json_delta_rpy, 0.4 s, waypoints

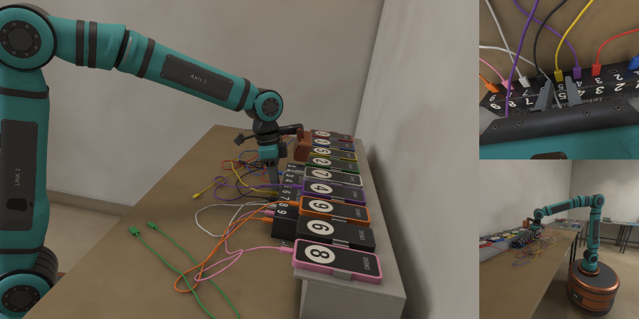R 687 151 62, 27 -6 -96, 21 98 0, 25. Camera 494 -807 513, 8 92 -37, 99 -5 10

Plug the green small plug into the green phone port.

{"arm": {"position": {"x": -41.3, "y": -17.8, "z": 64.9}, "rotation": {"roll": 0.4, "pitch": 0.2, "yaw": 27.2}}}
